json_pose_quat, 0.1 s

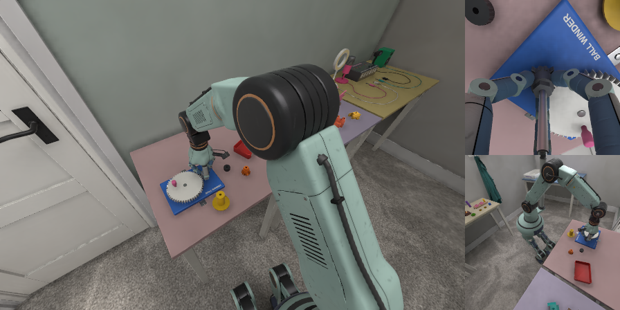R 505 113 52, 1 0 -100, -46 89 0, 23, tips 0 -19 147, 17 10 147, -17 10 147. Base. Head -23 47. Camera 58 179 616, 63 -26 -73, -39 -92 0
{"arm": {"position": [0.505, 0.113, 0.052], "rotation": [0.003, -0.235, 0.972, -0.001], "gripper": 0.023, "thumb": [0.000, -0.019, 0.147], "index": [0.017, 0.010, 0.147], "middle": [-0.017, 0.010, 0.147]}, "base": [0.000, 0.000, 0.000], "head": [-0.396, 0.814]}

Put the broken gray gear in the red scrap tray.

{"arm": {"position": [0.505, 0.114, 0.052], "gripper": 0.006, "thumb": [0.000, -0.009, 0.141], "index": [0.001, 0.001, 0.138], "middle": [-0.001, 0.001, 0.138]}}
